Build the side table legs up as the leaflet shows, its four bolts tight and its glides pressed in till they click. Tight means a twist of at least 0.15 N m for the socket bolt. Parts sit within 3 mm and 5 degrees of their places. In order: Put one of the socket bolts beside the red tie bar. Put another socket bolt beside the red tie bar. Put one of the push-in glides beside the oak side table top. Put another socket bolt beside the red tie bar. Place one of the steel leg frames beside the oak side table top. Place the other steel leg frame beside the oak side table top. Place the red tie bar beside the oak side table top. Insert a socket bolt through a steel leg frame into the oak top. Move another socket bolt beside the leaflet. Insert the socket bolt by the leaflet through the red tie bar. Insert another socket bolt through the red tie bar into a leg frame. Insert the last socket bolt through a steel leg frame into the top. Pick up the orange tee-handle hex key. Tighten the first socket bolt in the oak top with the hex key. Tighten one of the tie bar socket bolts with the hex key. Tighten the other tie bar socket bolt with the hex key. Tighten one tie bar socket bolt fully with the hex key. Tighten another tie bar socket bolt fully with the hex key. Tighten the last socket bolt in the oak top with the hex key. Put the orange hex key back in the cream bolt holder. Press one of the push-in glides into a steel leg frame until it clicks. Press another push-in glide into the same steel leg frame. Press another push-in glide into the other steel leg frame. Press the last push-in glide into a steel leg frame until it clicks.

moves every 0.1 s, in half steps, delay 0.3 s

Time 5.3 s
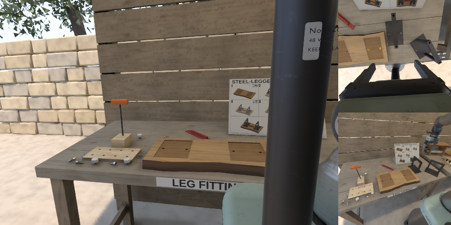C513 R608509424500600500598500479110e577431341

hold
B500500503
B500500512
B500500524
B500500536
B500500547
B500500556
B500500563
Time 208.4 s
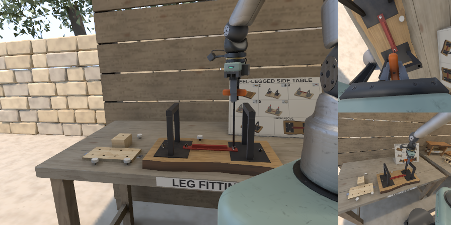C513 R556535434500600500566500575019e573421364

R499500497501606498500
R498500499500606500500e488500498
R500500500500606500500
R500500500500606500500
R498500499500606500500
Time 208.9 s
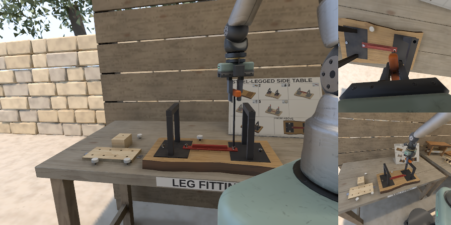C513 R556535434501600500599499484019e567421363

R500500500500606500500
R500500500500606500500
R500500500500606500500
R498500499500604500500
R498502499500604500500
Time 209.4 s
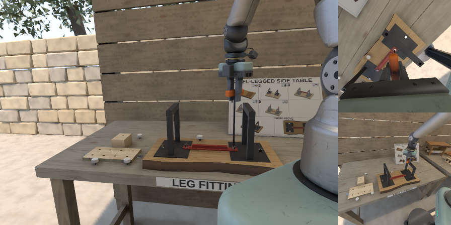C513 R556535434500600500537500407019e562421363

R500502500500606500500
R500502500500606500500
R500502500500606500500e487502500
R500502500500606500500
R500502500500598500500
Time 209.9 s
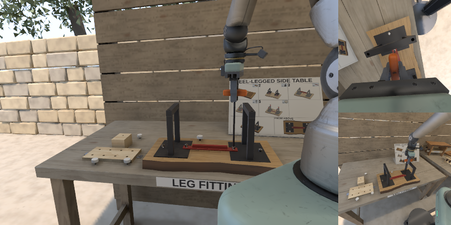C513 R556535434501600500440500420019e556421362

R497500501500560500500
R500500500500520500500
hold
hold
R498494499
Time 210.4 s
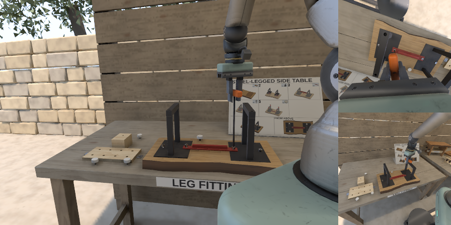C513 R556535434501600500401501485019e553422362

R498486499500492500500
R498488499499456502500
R500494500499416502500
R500498500500398500500
R500498500500394500500
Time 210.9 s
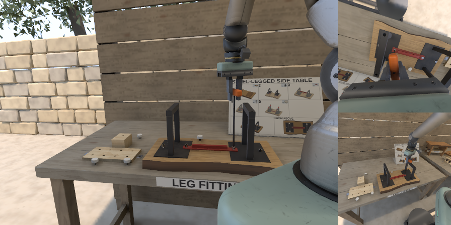C513 R556533434501600500402501478019e554421361

R500500500500394500500
R500500500500394500500
R501498498500396500500
R500498500500396500500
R500500500500394500500
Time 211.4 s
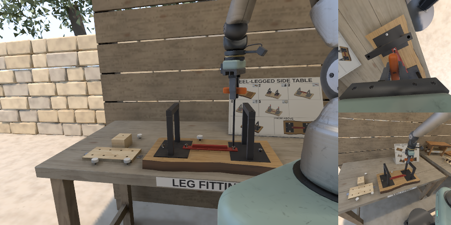C513 R556533434500600500464500407019e559420361

R500500500498394499500
R501498498498394499500
R501498498499396502500e524498502
R501498498499396502500
R502500501500394500500
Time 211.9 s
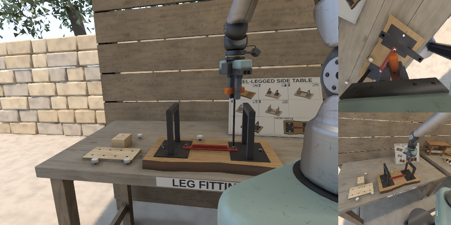C513 R556533434501600500561500420019e564420361

R499500502500394500500
R502500501500394500500
R502498501500394500500
R500498500500394500500
R500498500500396500500
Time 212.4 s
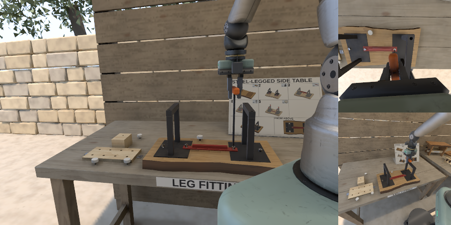C513 R556532434500600500600500510019e569420362

R500500500500396500500
R499500502500394500500e525504504
R499498502500394500500
R502498501500394500500
R500500500500396500500
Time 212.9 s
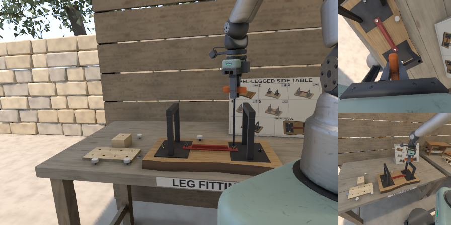C513 R556532434500600500544500590019e575421363

R499500502500396500500
R499500502500402500500
R500502500500440500500
R500504500500480500500
R500504500
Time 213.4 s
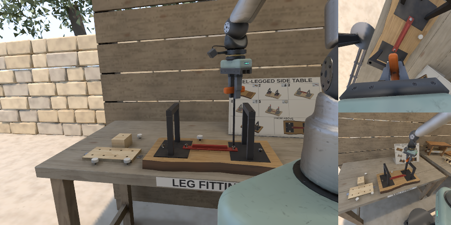C513 R556532434500600500447500585019e580422364

hold
hold
hold
R500500500
R500502500
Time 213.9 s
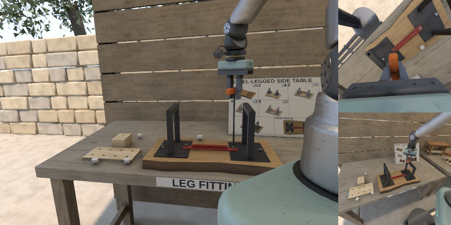C513 R556533434500600500433500574019e581422365

R500506500
R500508500
R500508500
hold
R500502500500524500500
R500500500500566500500
